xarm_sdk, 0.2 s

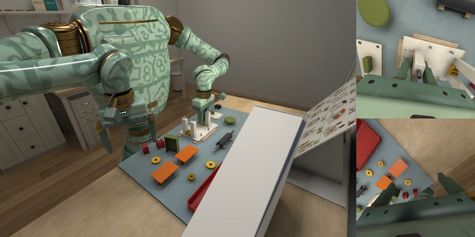R 350 -241 171, 1 1 -100, -50 -87 -1, 110. L 320 154 47, 1 0 -100, 0 -100 0, 31. Base. Camera 712 -423 450, -61 63 -49, 74 67 -7
right.set_servo_cartesian([350.4, -240.9, 171.3, -179.3, 0.0, -30.0])
right.set_gripper_position(850)
left.set_servo_cartesian([320.3, 154.3, 47.4, -179.9, -0.4, 0.1])
left.set_gripper_position(243)
base.move(0.0, 0.0, 0.0)

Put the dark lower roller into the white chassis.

right.set_servo_cartesian([350.5, -241.0, 171.3, -179.3, 0.0, -30.0])
left.set_servo_cartesian([320.7, 154.3, 78.0, -180.0, -0.4, 0.1])
base.move(-0.1, -0.1, 0.0)
